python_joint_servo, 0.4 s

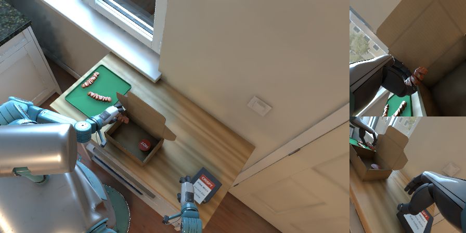R joints 42 79 -74 120 -114 12 -172, 389 -242 143, 15 30 -94, 76 58 30, 40, tips 15 19 124, 21 74 125, 4 74 125. L joints 5 40 -52 129 -37 -77 76, 391 200 113, 46 10 -88, -86 -17 -47, 27, tips 15 -24 124, 21 -66 125, 5 -67 125. Torso joints 455. Base. Camera 111 -280 1318, 36 23 -90, 75 -65 13
right.servo_j([0.737, 1.377, -1.288, 2.093, -1.987, 0.201, -3.005])
right.gripper.move(0.040)
right.move_thumb(0.015, 0.019, 0.124)
right.move_index(0.021, 0.074, 0.125)
right.move_middle(0.004, 0.074, 0.125)
left.servo_j([0.080, 0.695, -0.901, 2.252, -0.651, -1.350, 1.329])
left.gripper.move(0.027)
left.move_thumb(0.015, -0.024, 0.124)
left.move_index(0.021, -0.066, 0.125)
left.move_middle(0.005, -0.067, 0.125)
torso.move(0.455)
base.move(0.000, 0.000, 0.000)

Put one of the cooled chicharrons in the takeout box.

right.servo_j([0.737, 1.377, -1.287, 2.094, -1.988, 0.201, -3.003])
left.servo_j([0.181, 0.433, -0.976, 2.000, -0.664, -1.364, 1.292])
left.gripper.move(0.012)
left.move_thumb(0.016, -0.037, 0.122)
left.move_index(0.021, -0.058, 0.123)
left.move_middle(0.005, -0.063, 0.124)
